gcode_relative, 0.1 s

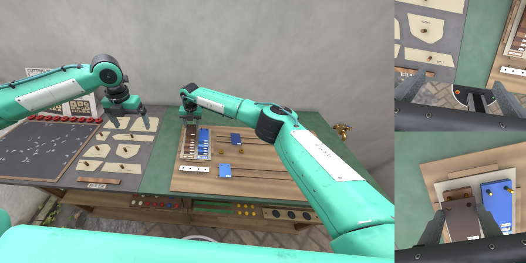R 695 82 902, 0 -1 -100, -1 -100 1, 53. L 509 286 1073, 0 0 -100, 0 -100 0, 110. Base. Camera 136 8 1449, 69 5 -72, 7 -100 0

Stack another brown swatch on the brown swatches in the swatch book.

T1 G91 G1 X1.3 Y0.7 Z-0.8 A0.0 B0.0 C0.0 S42.3
